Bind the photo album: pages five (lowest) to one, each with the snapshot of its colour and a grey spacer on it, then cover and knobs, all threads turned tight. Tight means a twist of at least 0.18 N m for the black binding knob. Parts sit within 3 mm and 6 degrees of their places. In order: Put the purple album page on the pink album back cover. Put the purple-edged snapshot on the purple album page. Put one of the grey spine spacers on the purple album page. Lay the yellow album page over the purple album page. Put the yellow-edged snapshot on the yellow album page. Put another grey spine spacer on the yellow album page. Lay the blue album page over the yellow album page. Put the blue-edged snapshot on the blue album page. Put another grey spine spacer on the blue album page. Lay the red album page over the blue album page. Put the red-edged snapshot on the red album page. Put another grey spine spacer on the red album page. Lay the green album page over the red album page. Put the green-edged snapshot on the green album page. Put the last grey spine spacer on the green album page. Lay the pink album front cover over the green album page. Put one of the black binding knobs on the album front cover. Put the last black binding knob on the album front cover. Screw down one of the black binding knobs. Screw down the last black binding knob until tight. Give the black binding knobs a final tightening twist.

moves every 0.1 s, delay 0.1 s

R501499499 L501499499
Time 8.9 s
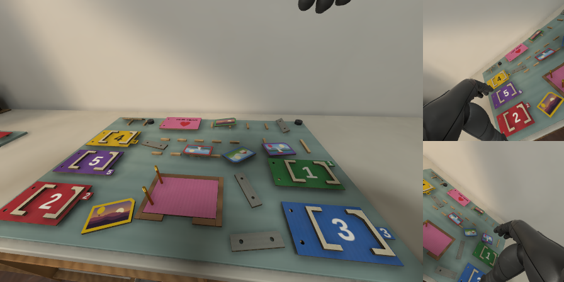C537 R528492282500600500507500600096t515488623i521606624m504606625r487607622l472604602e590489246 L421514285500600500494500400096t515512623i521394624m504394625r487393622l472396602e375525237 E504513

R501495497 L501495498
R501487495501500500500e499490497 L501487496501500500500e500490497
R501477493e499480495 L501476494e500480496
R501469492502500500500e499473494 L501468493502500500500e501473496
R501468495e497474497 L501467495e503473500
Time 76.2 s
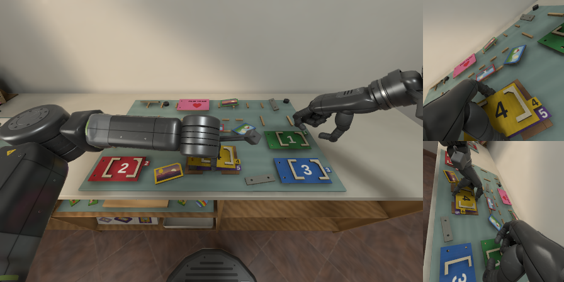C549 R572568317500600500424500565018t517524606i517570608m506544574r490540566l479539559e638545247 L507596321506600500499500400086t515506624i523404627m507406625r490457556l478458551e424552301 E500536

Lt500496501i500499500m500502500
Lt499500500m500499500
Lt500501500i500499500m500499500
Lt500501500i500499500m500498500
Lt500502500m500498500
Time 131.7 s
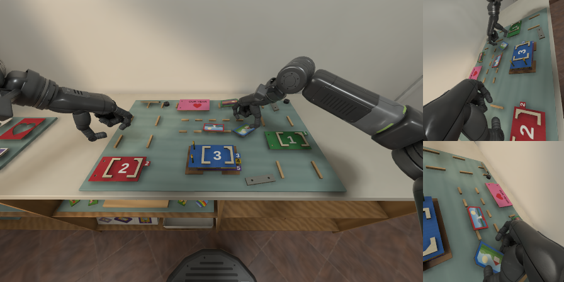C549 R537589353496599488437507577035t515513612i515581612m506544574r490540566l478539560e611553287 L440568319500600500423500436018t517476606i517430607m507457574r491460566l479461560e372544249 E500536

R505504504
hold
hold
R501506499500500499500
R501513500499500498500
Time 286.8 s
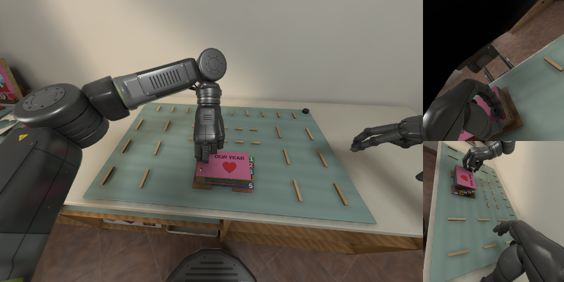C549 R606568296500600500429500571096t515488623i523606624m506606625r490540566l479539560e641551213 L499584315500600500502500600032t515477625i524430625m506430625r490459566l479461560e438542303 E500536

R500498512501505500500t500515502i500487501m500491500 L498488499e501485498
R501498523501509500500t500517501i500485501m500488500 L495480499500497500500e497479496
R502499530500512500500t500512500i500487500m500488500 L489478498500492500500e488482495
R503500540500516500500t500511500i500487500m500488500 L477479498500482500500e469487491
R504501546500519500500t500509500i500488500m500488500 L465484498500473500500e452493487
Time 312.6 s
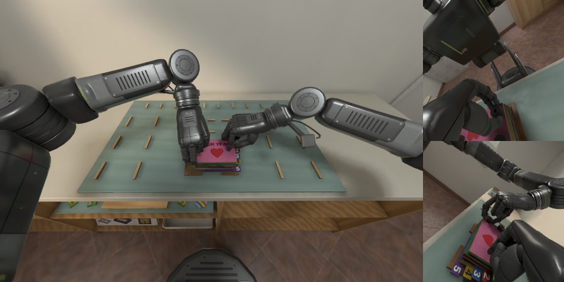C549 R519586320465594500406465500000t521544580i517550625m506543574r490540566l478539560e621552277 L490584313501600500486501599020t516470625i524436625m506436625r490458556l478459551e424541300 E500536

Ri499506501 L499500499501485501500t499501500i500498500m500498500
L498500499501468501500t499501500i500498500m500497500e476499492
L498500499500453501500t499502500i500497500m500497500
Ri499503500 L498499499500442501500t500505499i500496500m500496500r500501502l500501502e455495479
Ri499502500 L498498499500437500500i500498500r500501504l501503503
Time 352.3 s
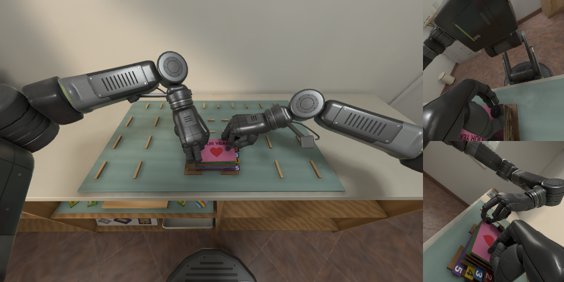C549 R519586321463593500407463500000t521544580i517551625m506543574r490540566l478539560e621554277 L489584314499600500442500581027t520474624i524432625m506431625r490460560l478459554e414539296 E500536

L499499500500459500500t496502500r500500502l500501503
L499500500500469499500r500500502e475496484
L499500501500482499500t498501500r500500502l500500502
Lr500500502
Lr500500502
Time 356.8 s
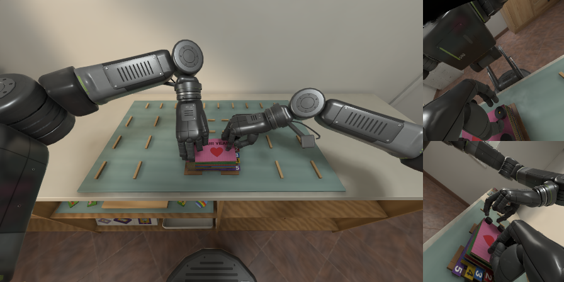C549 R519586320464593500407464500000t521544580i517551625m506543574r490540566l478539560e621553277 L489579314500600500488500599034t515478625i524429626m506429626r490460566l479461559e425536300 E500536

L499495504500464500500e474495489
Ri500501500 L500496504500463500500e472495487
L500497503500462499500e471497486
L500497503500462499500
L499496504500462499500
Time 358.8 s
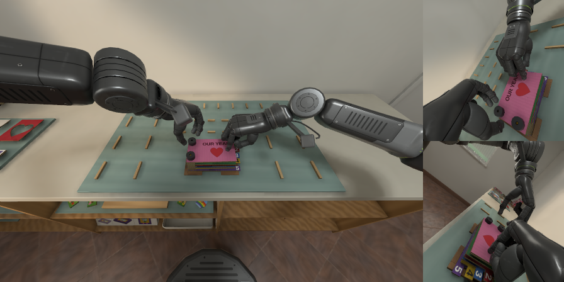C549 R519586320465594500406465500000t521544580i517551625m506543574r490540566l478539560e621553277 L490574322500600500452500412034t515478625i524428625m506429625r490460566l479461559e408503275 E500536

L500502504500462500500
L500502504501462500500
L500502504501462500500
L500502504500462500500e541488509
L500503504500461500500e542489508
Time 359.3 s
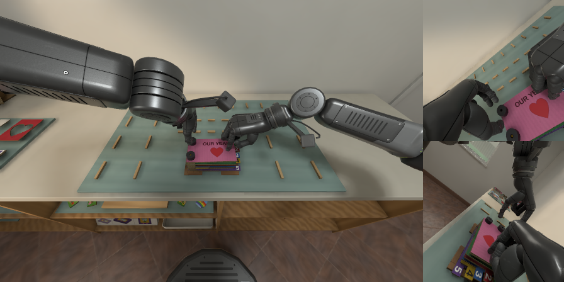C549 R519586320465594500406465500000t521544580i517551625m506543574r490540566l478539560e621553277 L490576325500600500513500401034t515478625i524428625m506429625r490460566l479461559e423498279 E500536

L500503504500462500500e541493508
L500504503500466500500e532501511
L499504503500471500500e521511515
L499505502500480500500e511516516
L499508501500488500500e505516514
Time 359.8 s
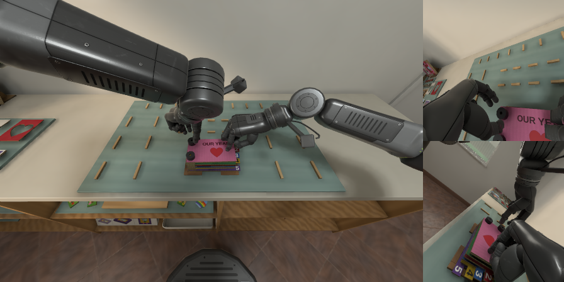C549 R519586320465594500406465500000t521544580i517551625m506543574r490540566l478539560e621553277 L489578327500600500564500423034t515478625i524428625m506429625r490460566l479461559e437499285 E500536

L499510500500494500500e501513511
L499512499e500513510
L499512499
L499511499
L499506500
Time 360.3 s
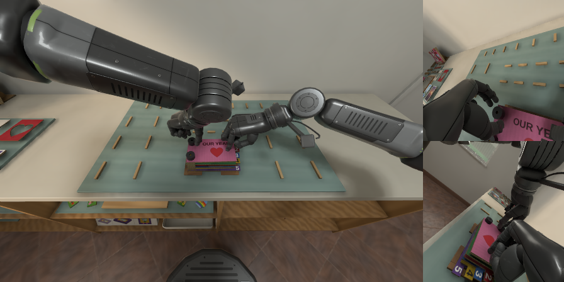C549 R519586320465594500406465500000t521544580i517551625m506543574r490540566l478539560e621553277 L490582327500600500570500429034t515478625i524428625m506429625r490460566l479461559e437504289 E500536

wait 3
Ri500502500
hold
L500499498
hold
hold
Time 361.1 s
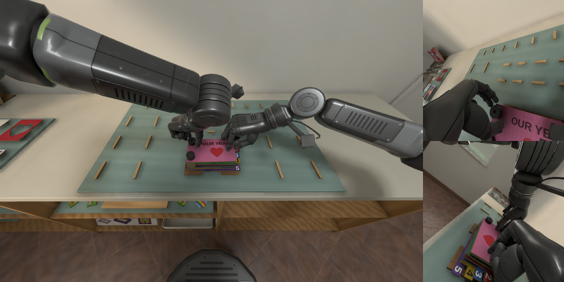C549 R519586320465594500406465500000t521544580i517551625m506543574r490540566l478539560e621553277 L490584327500600500570500428034t515478625i524428625m506429625r490460566l479461559e437505289 E500536

hold
Ri499502500 L499499500t500496500i500503500m500502500
Lt500494500i500505500m500505500
Lt500494500i500505500
L499499499500503499500t500495500i500505500m500505500
L499499499500513499500t500500499i500505500m500505500
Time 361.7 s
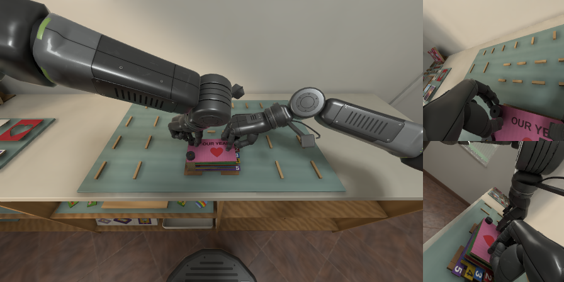C549 R519586320465594500406465500000t521544580i517551625m506543574r490540566l478539560e621553277 L490584327500600500569500428023t515472625i524434625m506434625r490460566l479461559e437505289 E500536

L498499500500527500500i500505500m500505500
L498499500500543500500t500498500i500501500m500501500e461504492
L499499499500556500500t500492499i499502499m500500499r500500499l500500499
L499499498500562499500t500487497i499503498m500502498r500500497l500500497e442516485
L499500499500563500500t500486496i499505498m500504498l501500497
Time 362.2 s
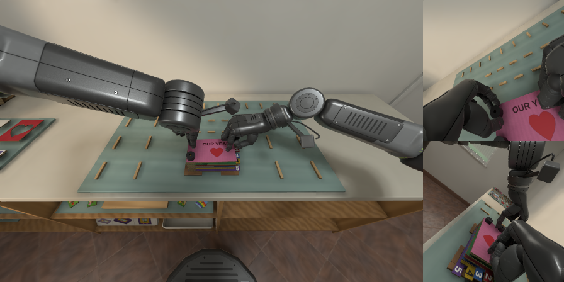C549 R519586320465594500406465500000t521544580i517550625m506543574r490540566l478539560e621553277 L490584327500600499505499400020t516471624i524436625m506435625r490460565l478461558e418508285 E500536

L499499500500557499500t500488497m500505498r500500497e452522485
L499499500501551499500r500500497l501499498
L499499500500546499500l500500498
L499499500500544499500t499489497r500500497l500500498
L500499501500542499500l500500498
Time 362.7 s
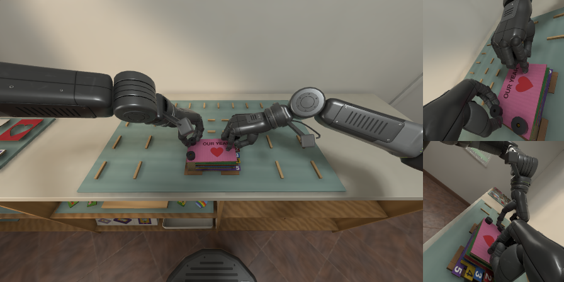C549 R519586320465594500406465500000t521544580i517550625m506543574r490540566l478539560e621553277 L490584326499600500428499430019t516470624i524436625m506435625r491460561l479460554e401519281 E500536

Ri499503501 L500499501500541499500r500500497l500499498
L500499500500544500500
Ri499502500 L500499500500546500500
L500499500499550500500r499499498l500499498
Ri500502500 L500499500499556500500e527527526
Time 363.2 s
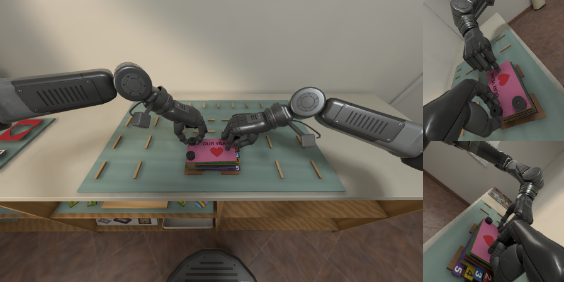C549 R519585320465594500406465500000t521544580i517552626m506543574r490540566l478539560e621553277 L489584327499600501401499488020t516470624i524436625m506435625r491460558l479459552e399531285 E500536

Ri500500499 L500499500499561500500
Ri500499499 L500499500499564500500i499507498r500498499e548514530
Ri500498499 L500499499499564500500
Ri500497500 L501499499499565500500e558503524
Ri500496500 L500499499499561500500
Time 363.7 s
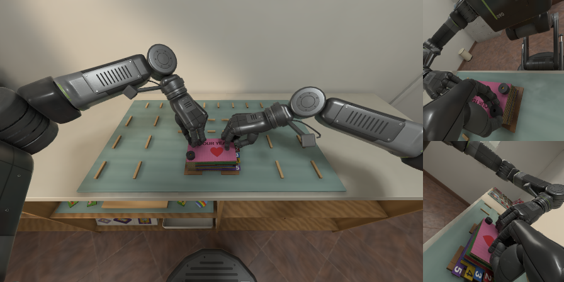C549 R519585320465594500406465500000t521544580i517553625m506543574r490540566l478539560e621552277 L489584327500600501436499577019t515470624i524436625m506435625r490457556l478458551e416540297 E500536

L500499499499550501500e546497512
L500499499499535501500t499494499i499504499m500503499e533494507
Ri501496499 L500499499500518501500t500499500i500501500m500501500
Ri501495498 L500499499500501501500t500501500i500499500m500499500
Ri501494498 L500499499500484501500t500501500i500498500m500498500
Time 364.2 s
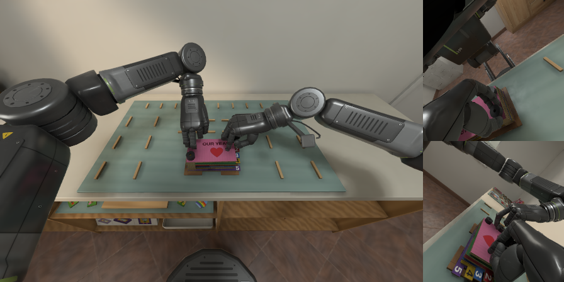C549 R519585320465594500406465500000t521544580i517551626m506543574r490540566l478539560e621553277 L489584327500600500491500600022t516472625i524435625m506434625r490457556l478458551e434539302 E500536

L499499499500467500500t500502500i500497500m500497500e474501494
Ri501492497 L499499499500451500500t500502500i500497500m500497500
Ri501494498 L498499499500440500500t500503500i500497500e447498482
L499499499500435500500r500501502l500501502
Ri501494498 L499498499500435499500t500502500r500501504l500501503e446489472
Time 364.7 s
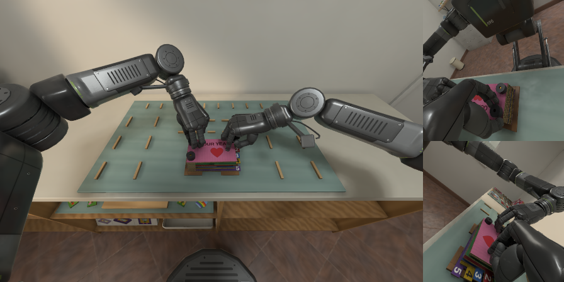C549 R519585320465594500406465500000t521544580i517550625m506543574r490540566l478539560e621553277 L489584327499600500431499573028t515474625i524431625m506431625r490457556l478459551e421540299 E500536

Ri501493498 L500498499500436499500r500503505l501502506
L500498499500439499500r500501506l500501504e463475470
Ri501493497 L501499498500445499500
Ri501494498 L501499499501451499500r500499503l500500502e488462477
L501499499501456499500r500500502
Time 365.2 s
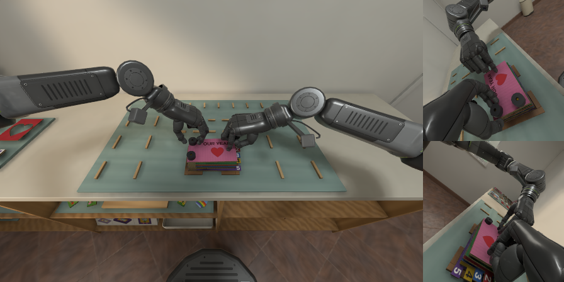C549 R519585320465594500406465500000t521544580i517547624m506543574r490540566l478539560e621553277 L490584327499600500403499475030t515476625i524430625m506431625r490459564l478460557e400527284 E500536

Ri501495498 L500498499501459500500r500500502l501500502
Ri501496499 L500499498500460500500e514460488
L500499499500460500500e516472495
L501500499500459500500l500500501e512491504
Ri500497499 L501499500500458499500e510510514
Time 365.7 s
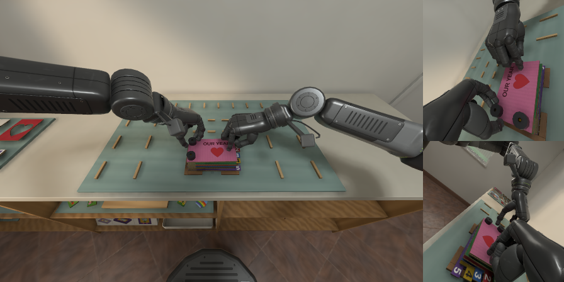C549 R519585320465594500406465500000t521544580i518547624m506543574r490540566l478539560e621553277 L489584326499600500440499420030t515476625i524430625m506431625r490459566l479461559e404512279 E500536

L501499500500454499500e519509519
L500499500500446500500
L501498500500440500500e551481518
Ri500498499 L501498500500437500500
L500499500500439500500
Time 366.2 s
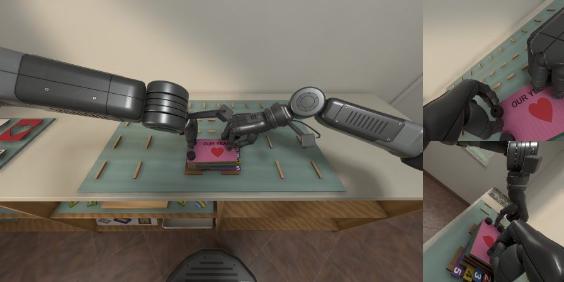C549 R519585320465594500406465500000t521544580i517547624m506543574r490540566l478539560e621553277 L490584327501600500513500401030t515476625i524430625m506431625r490459566l478461559e416512286 E500536

Ri500499499 L500499499500449501500e549493512
Ri500497499 L500499499500463501500
L500499499500481501500
Ri500498499
Ri500499499
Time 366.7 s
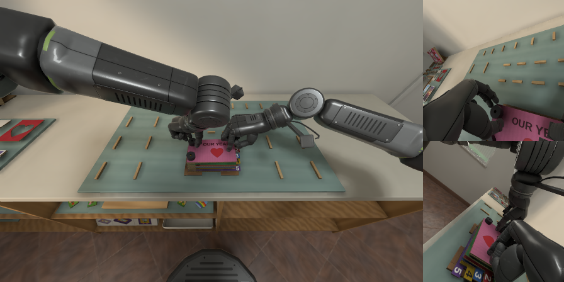C549 R519586320465594500406465500000t521544580i517547624m506543574r490540566l478539560e621553277 L490584327500600500570500428030t515476625i524430625m506431625r490459566l478461559e435509291 E500536

hold
Lt500498500i500502500m500501500
Lt500495500i500505500m500505500
L500499499t500495500
Ri499500500 Lt499500500i500505500m500505500
L500499499500501500500i500505500m500505500
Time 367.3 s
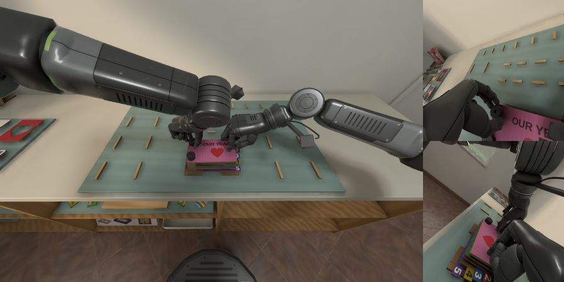C549 R519586320465594500406465500000t521544580i517547624m506543574r490540566l478539560e621553277 L490584327500600500570500428023t515473625i524435625m506435625r490459566l478461559e436509291 E500536

Ri499501500 L500499500500510500500i500505500m500501500
L500499499500524499500t500494499i499502499m500501499
Ri499501500 L499499499500541499500t501490498i499503498m500503498r500500498l500500498e463503491
Ri500500499 L499499499500554500500t501487497i499505498m500505498r500500497l501500497
L499499499500561500500m500506498e443514484
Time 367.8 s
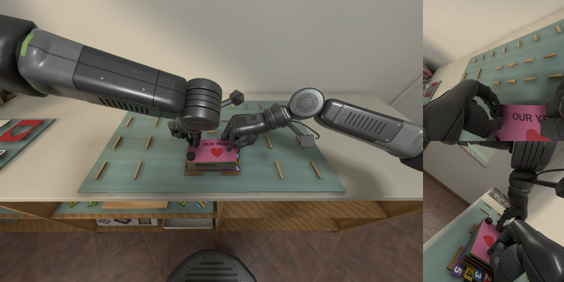C549 R519586320465594500406465500000t521544580i517547624m506543574r490540566l478539560e621553277 L490584327500600500539500408020t515472624i524437625m506436625r490459565l478461558e423510289 E500536

Ri499501500 L499499499500563500500r500500497l501499498
L499499499500559500500r500500497l500500498e451521483
Ri499502500 L499499499500552500500l500500498e464516485
Ri499503500 L499499500500547499500r500500497l500500498
L499499500500544499500
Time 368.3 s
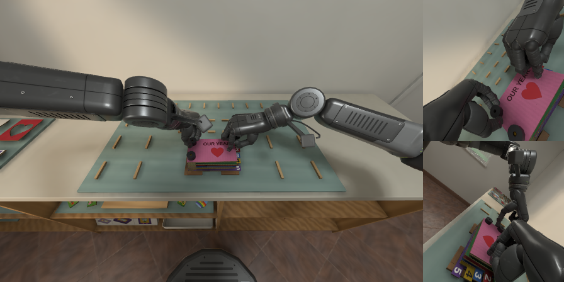C549 R519586320465594500406465500000t521544580i517547624m506543574r490540566l478539560e621553277 L490584326499600500454499411019t516471624i524437625m507436625r490459561l479460555e405516282 E500536

Ri499504501 L500499500500542499500t499489497r500499497l500499498
L500499500500542500500e490541509
Ri499505501 L500499500499544500500e495556516
Ri499505501 L500499500499548500500r499499498l500499498e504565521
Ri498506501 L499499500499553500500
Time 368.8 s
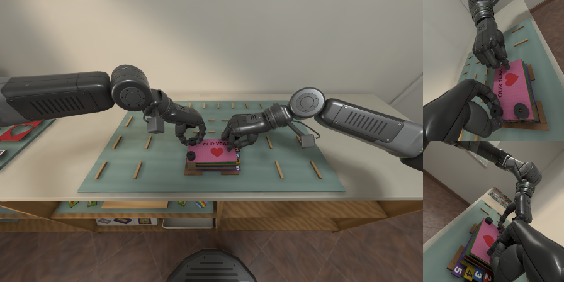C549 R519585320465594500406465500000t521544580i517547624m506543574r490540566l478539560e621553277 L490584327499600500405499470019t516471624i524437625m507437625r490459557l478459552e398538286 E500536

Ri498507501 L499499499500559500500
Ri498507501 L500499499500563500500
Ri498508501 L500499499499564500500
L500499499499565500500e556500527
L500499499499565501500
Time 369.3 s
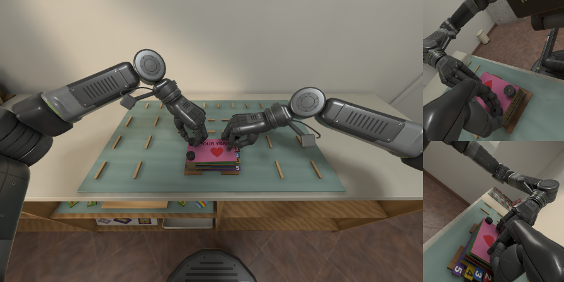C549 R520586320465594500406465500000t521544580i517548625m506543574r490540566l478539560e621553277 L490584327500600501415499553019t516471624i524436625m507436625r490458556l478458551e412548296 E500536

Ri498508501 L500499499500560501500e554487517
L500499499500551501500e545480511
Ri498508501 L499499499500535501500t499495499i499504499m500503499e531476505
Ri498508501 L499499499500519501500t500499500i500501500m500501500
Ri498509501 L499499499500501501500t500501500i500499500m500499500e503490499
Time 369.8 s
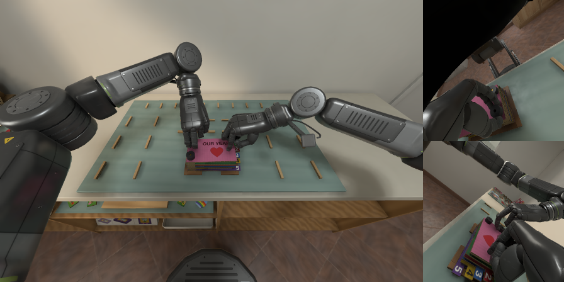C549 R520586320465594500406465500000t521544580i517550625m506543574r490540566l478539560e621552277 L489584327501600500491500600020t516471624i524436625m507436625r490458556l478458551e434541302 E500536

L499499499500483501500t500501500i500498500m500498500e490495498
L499499499500466501500t500502500i500498500m500497500
L499499499500451500500t500502500i500497500m500497500e460499489
L498499499500441500500t500504500i500496500m500496500
L498498499500436500500t500503500e446492477
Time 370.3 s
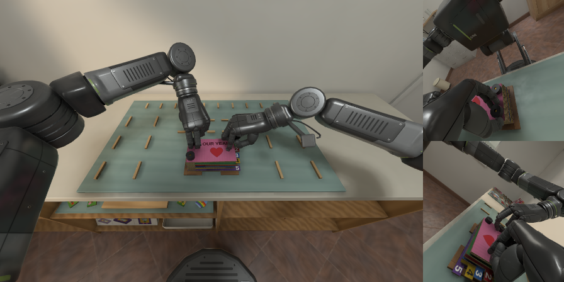C549 R519586320465594500406465500000t521544580i517550625m506543574r490540566l478539560e621552277 L490584327499600501448499585027t516474625i525433626m507432625r490458556l478458551e420539298 E500536

Ri498509502 L499499499500436499500t500501500r500500503l500501503
L499499499500435499500i499500500r500501504e453484470
L499499499500439499500t499500500r500502507l501502506
L499498499500446499500r500501505e475471474
Ri499506501 L500499499501452499500r500500504l500500503e489463478
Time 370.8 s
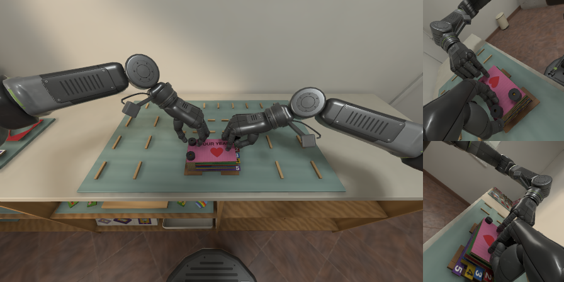C549 R520586320465594500406465500000t521544580i516552626m506543574r490540566l478539560e621553277 L489584327499600500400499498031t515476625i524430626m507430626r490460562l478460556e401531286 E500536

Ri499505501 L500499499501455499500r500500502l500500502
L500498499500458499500r500500502e508456484
L500499498500460500500r500500502
Ri499505501 L500499499500460500500l501500501e517470495
Ri499504500 L500499499500460500500e512493505
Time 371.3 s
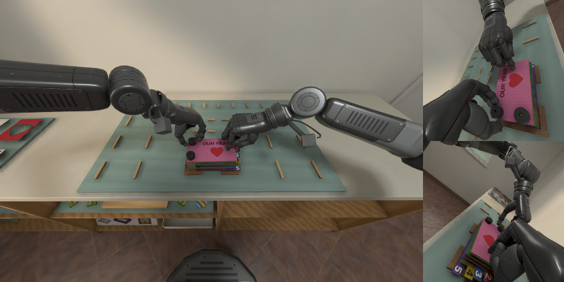C549 R520585320465594500406465500000t521544580i517552626m506543574r490540566l478539560e621552277 L489584327500600500421500438031t515476625i524431626m507430626r490460565l478461559e402514279 E500536

L500499500500458499500e510512515
L500499500500454500500
L500499500500446500500
L501498500500440500500
L501499500500436500500
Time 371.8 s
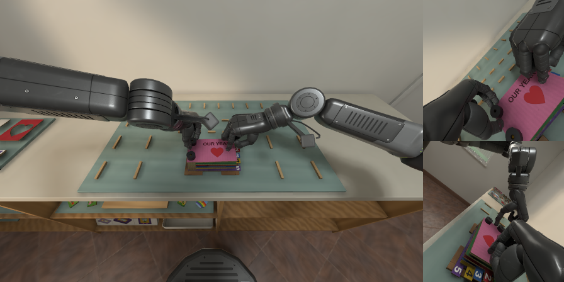C549 R520586320465594500406465500000t521544580i517551625m506543574r490540566l478539560e621553277 L490584327500600499482499402031t515476625i524431626m507430626r490460566l479461559e411512284 E500536

L500499499500439500500e558490516
L500499499500449501500
Ri499503500 L499499499500463501500
L499499499500480500500
hold
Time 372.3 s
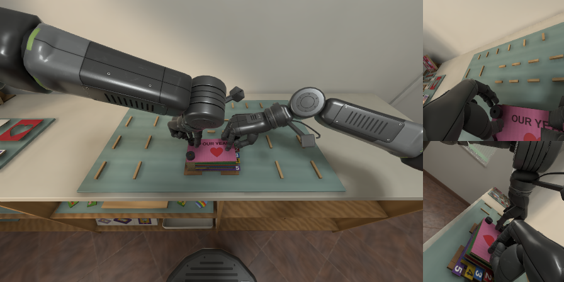C549 R519586320465594500406465500000t521544580i517552626m506543574r490540566l478539560e621553277 L490584327500600500565500424031t515476625i524431626m507430626r490460566l479461559e434508291 E500536

hold
hold
Lt500498500i500503500m500502500
Ri499503500 Lt500494500i500506500m500506500
Li500506500
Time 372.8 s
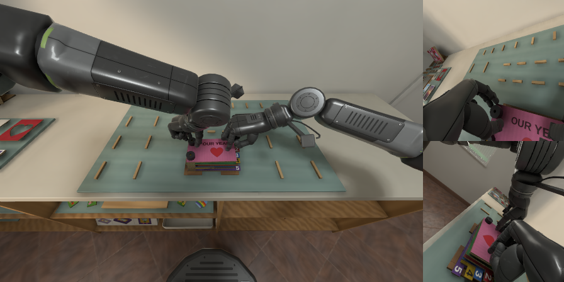C549 R519586320465594500406465500000t521544580i517551625m506543574r490540566l478539560e621553277 L490584327500600500570500429026t515474625i524434626m507432626r490460566l479461559e435508291 E500536

L499500499500503500500t500495500i500506500m500506500
L499500499500513500500t500499500i500502500m500501500
Ri499502500 L499500499500527500500t500495499i499503499m499503499e479499494
L499500499500543500500t501490497i499505498m499504498r500500497l500500498
L499499499500556500500t501487496i499506497m500505497e448509487
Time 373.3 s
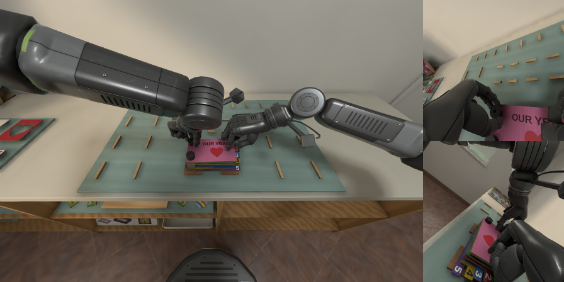C549 R519586320465594500406465500000t521544580i517551625m506543574r490540566l478539560e621553277 L490584327500600500545500411020t515471625i524437626m506436625r490460565l479461559e428508289 E500536

L499499499500563500500i499506498m500505498r500500497l501500497
L499499499500563500500i499507498m500506498r500500497e442521483
L499499500500557500500t500488497l501499498e454518483
L499499500500551499500t499488497r500500497l500500498e467514485
L499499500500546499500
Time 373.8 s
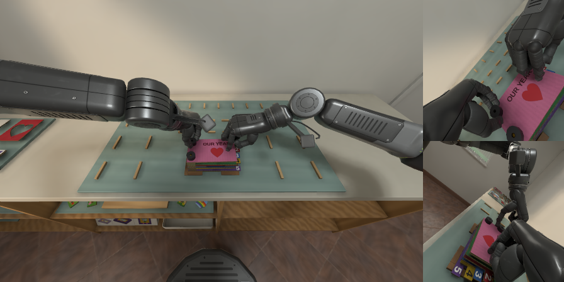C549 R519585320465594500406465500000t521544580i517550625m506543574r490540566l478539560e621553277 L490584326499600500452499412019t516471624i524437625m506436625r490460561l479460555e405516282 E500536

L499499500500544499500r500499497l500500498
L499499500500542499500e485533504
L500499500500542499500r500499498l500499498e488546510
L500499500499545500500e496561518
L500499500499549500500r500499498e507564522
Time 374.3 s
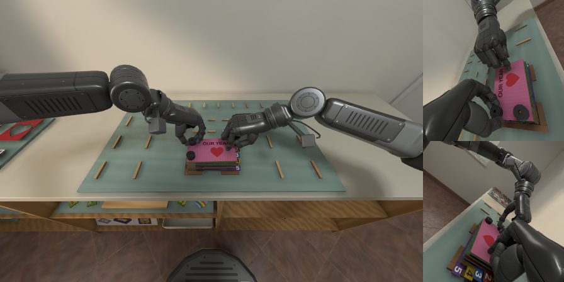C549 R519586320465594500406465500000t521544580i517550625m506543574r490540566l478539560e621553277 L490584326499600501406499466019t516471624i524437625m506437625r490459557l478459552e398533284 E500536

L499499500499553500500t498488497m500505499l500499499
L500499500499558500500
L500499500499563500500
L500499500499565500500e552508529
L500499500499565500500e556498526
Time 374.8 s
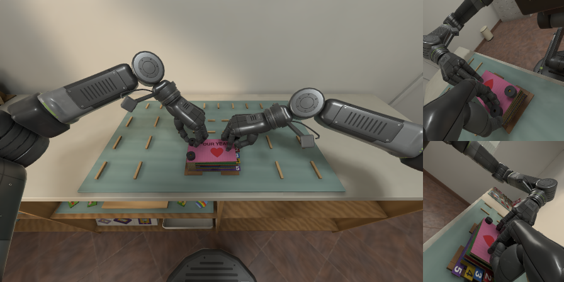C549 R519586320465594500406465500000t521544580i517551625m506543574r490540566l478539560e621553277 L489585327500600501412499548019t516470624i524436625m506436626r490458556l478458551e408547294 E500536

L501499499499565501500
L501499499499559501500e553488516
L501499499499548501500m500506497r500499500e542479509
L500498499499531501500t499495499i500503499m500503499e527476503
L500498499500515501500t500500499i500499500m500499500r500501500
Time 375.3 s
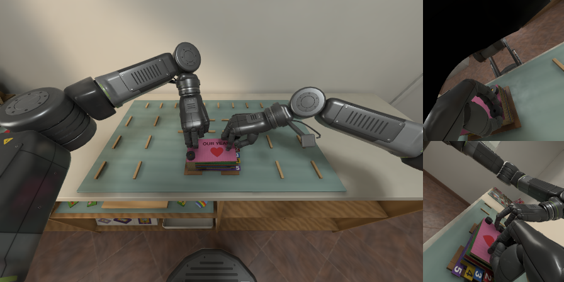C549 R519585320465594500406465500000t521544580i517551625m506543574r490540566l478539560e621552277 L489584327501600501486500599019t515470624i524436625m506436625r490457556l478458551e431543302 E500536

L500499499500497501500t500501500r500501500e501492499
L500499499500480500500t500501500i500498500m500498500e487497497
L499499499500463500500t500502500i500498500m500498500
L499499499500448500500t500503500i500497500m500497500e456499487
L498499499500440500500t500504500i499496500m500496500r500502502l500500502
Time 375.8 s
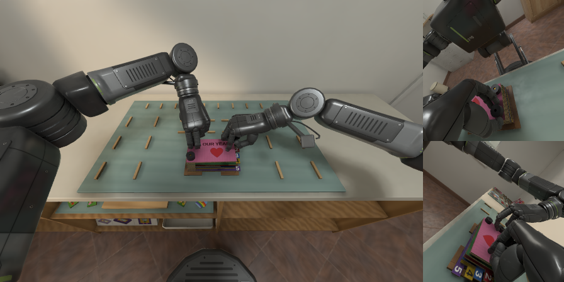C549 R519586320465594500406465500000t521544580i517551625m506543574r490540566l478539560e621553277 L490585327500600501462499592025t516473624i524433626m506433626r490458556l478458551e429539301 E500536

L499498499500437499500r500501506l500501503e446492476
L499499499500435499500i500499500l501503504
L499499499500435499500r500500504l501502505e454481469
L500499498500439499500l500500503
L500499498500444499500r500500502l500500503
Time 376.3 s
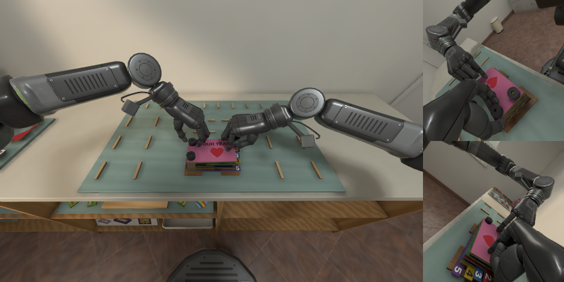C549 R519586320465594500406465500000t521544580i517550625m506543574r490540566l478539560e621553277 L490584327499600500401499514032t515476624i524430626m506430626r490460563l479461557e406535290 E500536

L501499499500449499500m500501500r500500502e492460478
L500498499500454499500r500500502
L500498499500458500500r500500502l500500501e513451484
L500499499500461500500
L500499499500460500500e516478498
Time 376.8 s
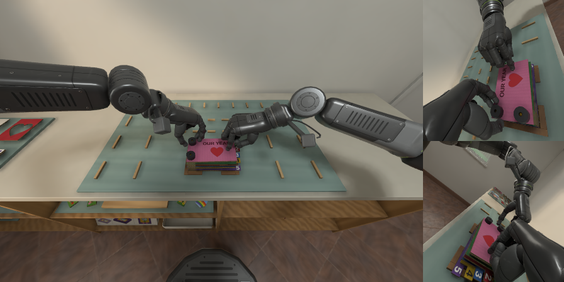C549 R519585320465594500406465500000t521544580i517550625m506543574r490540566l478539560e621552277 L490584326500600500424500435031t515477624i524430626m506431626r490460566l478461559e403512278 E500536

L500499499500458500500e510501509
L501499500500457500500e511512517
L500499501500452500500
L501499500500444500500
L501498500501438500500
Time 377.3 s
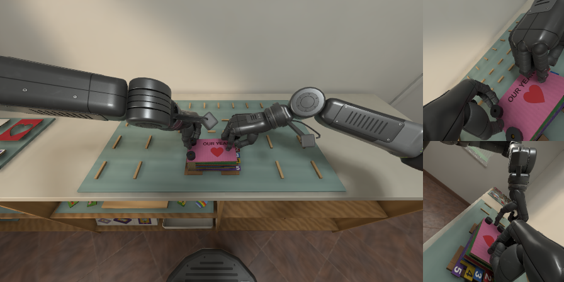C549 R519585320465594500406465500000t521544580i517550625m506543574r490540566l478539560e621553277 L490584326500600499480499402031t515477624i524430626m506431626r490460566l478461559e409513283 E500536

L501499499501436500500e561483516
L500499499500443501500
L500499499500453501500
L499499499499471500500
L499500499500487500500
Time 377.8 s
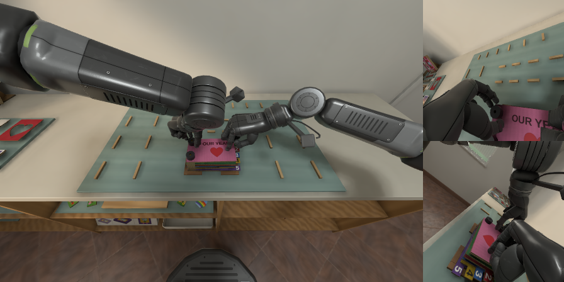C549 R519586320465594500406465500000t521544580i517551625m506543574r490540566l478539560e621553277 L490584327500600500568500426031t515477624i524430626m506431626r490460566l478461559e435507290 E500536

hold
hold
hold
Lt500496500i500505500m500505500
Lt500495500i500506500m500506500
Lt500495500i500506500m500506500
